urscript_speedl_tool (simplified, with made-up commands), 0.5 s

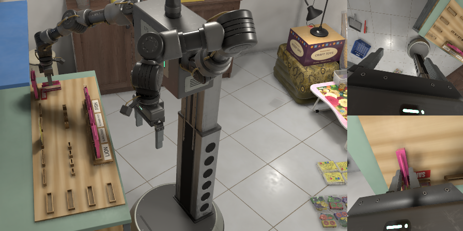R -661 1375 2001, 0 100 1, 34 1 -94, 20. L -58 867 996, 0 100 0, -54 0 84, 110. Base. Camera 1439, 1 62 78, 100 -2 0

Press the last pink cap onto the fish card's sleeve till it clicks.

right: speedl(in_tool([0.000, 0.000, -0.006, 0.00, 0.00, 0.00]), a=5)
right: rq_move(255)
left: speedl(in_tool([0.000, 0.000, 0.000, 0.00, 0.00, 0.00]), a=5)
left: rq_move(0)
set_base([0.000, 0.000, 0.000])
